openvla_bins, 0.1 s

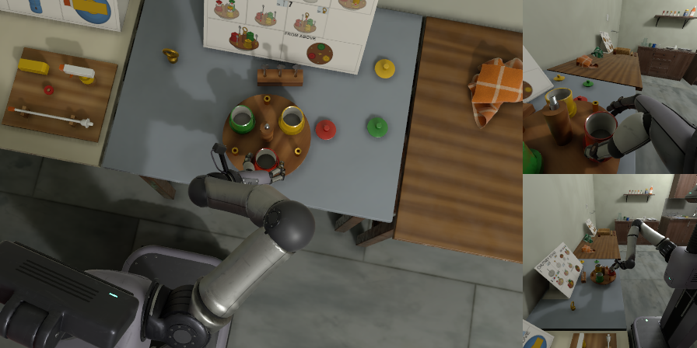R 9 -30 1342, 22 -49 84, 95 31 -7, 64, tips 13 1 105, 19 78 105, 5 77 105, -8 34 51. Base. Camera 1411, 0 -20 -98

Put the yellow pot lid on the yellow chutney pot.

133 123 121 128 128 126 206 128 128 128 128 128 128 128 128 128 128 128 128 128 128 128
